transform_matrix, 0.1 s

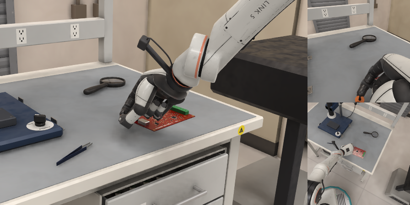R 392 573 31, -5 59 -81, 100 8 0, 3, tips 25 49 154, 26 84 156, 9 64 90, -15 60 80, -31 59 72. Camera -581 443 428, 94 5 -33, 7 -100 5
matrix: -0.066 0.996 -0.054 0.392 0.807 0.085 0.585 0.573 0.588 -0.005 -0.809 0.031; gripper: 0.003; thumb: 0.025 0.049 0.154; index: 0.026 0.084 0.156; middle: 0.009 0.064 0.090; ring: -0.015 0.060 0.080; little: -0.031 0.059 0.072

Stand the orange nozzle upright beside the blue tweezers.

matrix: -0.025 0.999 -0.021 0.370 0.825 0.032 0.564 0.554 0.564 -0.003 -0.826 0.013; gripper: 0.000; thumb: 0.025 0.054 0.152; index: 0.026 0.079 0.154; ring: -0.015 0.060 0.079; little: -0.030 0.059 0.072
